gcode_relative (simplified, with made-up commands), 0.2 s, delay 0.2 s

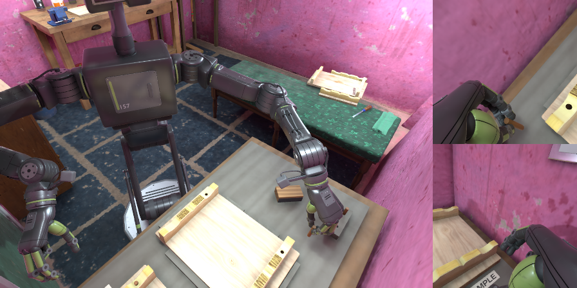R 563 -242 177, 41 30 -86, 84 -50 23, 56, tips 15 11 124, 23 82 125, 7 82 126, -10 40 66, -22 39 60. L 663 399 130, 0 -1 -100, -98 -22 0, 2, tips 14 -37 124, 24 -54 126, 6 -53 124, -10 -41 61, -22 -40 55. Base. Camera 910 17 797, -68 24 -69, 32 95 1

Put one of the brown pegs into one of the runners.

T1 G91 G1 X0.1 Y-0.4 Z-0.1 A0.0 B0.0 C0.0 S56.0
T2 G91 G1 X4.2 Y-33.2 Z2.0 A0.1 B0.0 C-1.4 S0.0
T2 M100 (thumb) 1.0 -0.2 0.1
